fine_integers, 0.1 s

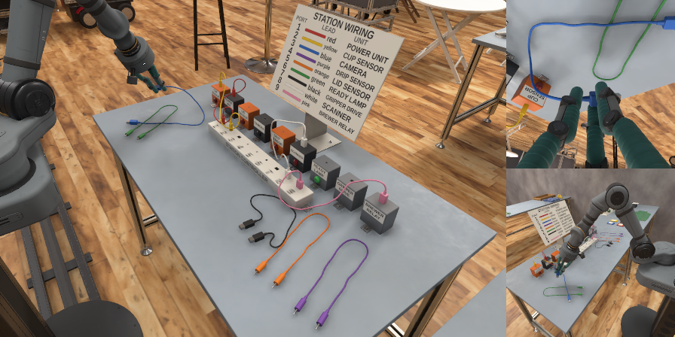R 566 352 143, 43 28 -86, -90 4 -44, 20. Base. Camera 180 -791 694, 45 65 -62, 82 -57 0
56620,35167,14291,-18702,18181,-1598,1989,0,0,0

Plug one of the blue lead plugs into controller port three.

58517,29981,14891,-18086,17327,-4228,36,-3,-22,-4
